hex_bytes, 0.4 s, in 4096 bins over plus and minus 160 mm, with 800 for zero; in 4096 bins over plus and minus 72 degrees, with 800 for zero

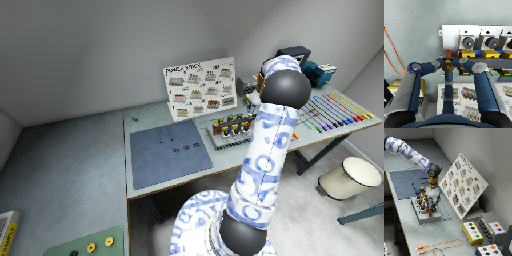R 307 565 575, 0 100 -1, -98 0 20, 19, tips 0 -17 146, 15 9 146, -15 11 146. Base. Camera 690, 0 76 65, 100 0 0

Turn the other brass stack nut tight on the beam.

7FD8068027FD7F7D2BF82800800800800800800800800800800800800
